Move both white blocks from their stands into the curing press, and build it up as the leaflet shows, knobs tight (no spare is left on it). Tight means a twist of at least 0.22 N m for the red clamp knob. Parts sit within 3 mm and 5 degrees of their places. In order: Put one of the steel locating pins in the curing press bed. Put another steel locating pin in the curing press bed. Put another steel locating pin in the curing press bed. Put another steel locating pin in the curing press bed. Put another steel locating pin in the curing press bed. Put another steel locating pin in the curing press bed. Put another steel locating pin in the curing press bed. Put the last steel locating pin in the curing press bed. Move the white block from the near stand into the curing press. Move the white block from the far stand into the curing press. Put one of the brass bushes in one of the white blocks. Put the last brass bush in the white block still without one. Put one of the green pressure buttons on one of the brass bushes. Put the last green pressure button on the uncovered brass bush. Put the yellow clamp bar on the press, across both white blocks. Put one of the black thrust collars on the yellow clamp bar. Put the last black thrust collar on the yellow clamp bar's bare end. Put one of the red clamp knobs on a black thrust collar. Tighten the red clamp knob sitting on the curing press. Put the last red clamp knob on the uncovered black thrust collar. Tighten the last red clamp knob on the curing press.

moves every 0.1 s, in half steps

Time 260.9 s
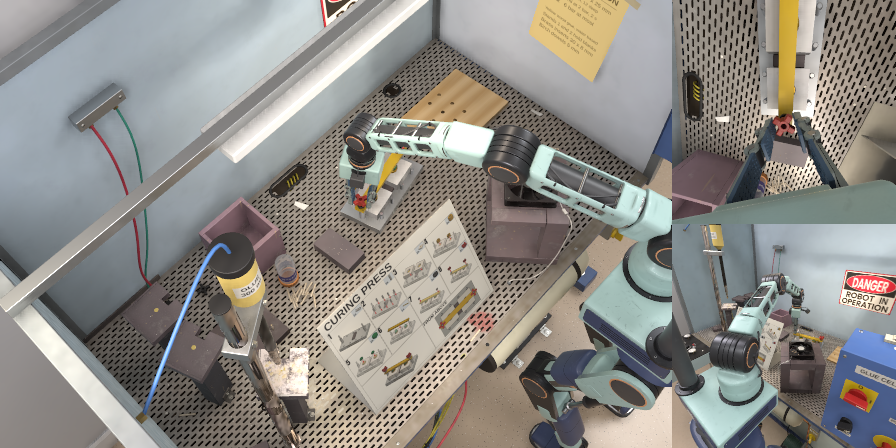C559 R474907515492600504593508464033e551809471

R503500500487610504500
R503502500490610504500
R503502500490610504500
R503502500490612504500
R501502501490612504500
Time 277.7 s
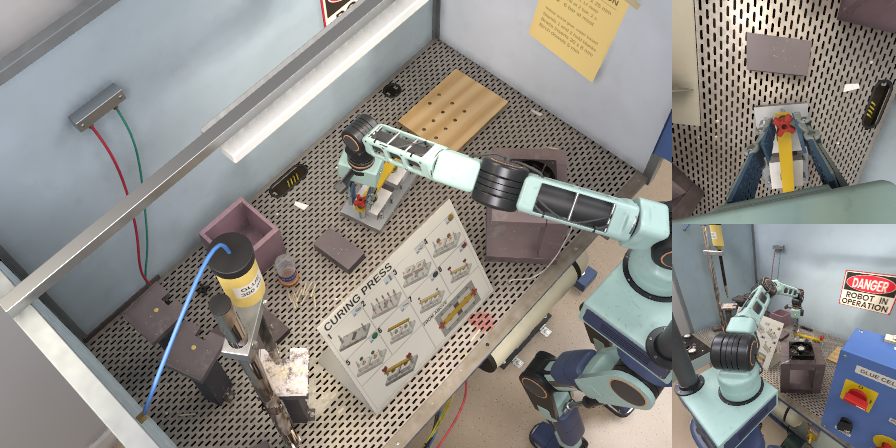C559 R474908515493600503411492545033e545816460

R501500501491608506500
R501500501491608506500
R501500501491610506500e494506489
R501500501491610506500
R501500501492600503500
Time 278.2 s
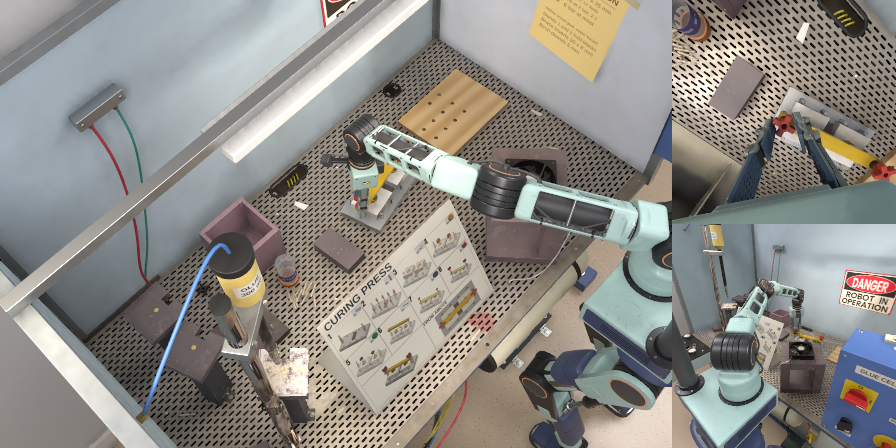C559 R473908515492600503492496600032e544818457

R501500501493582501500
R503500500493556501500
R503500500496526501500
hold
hold
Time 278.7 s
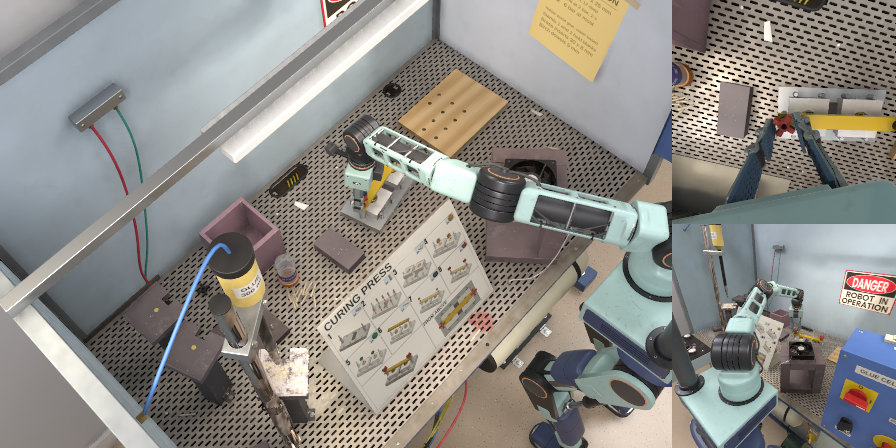C559 R473908515492600504526498597032e544819456

R501500501497498500514
hold
hold
hold
R499500499500496500500
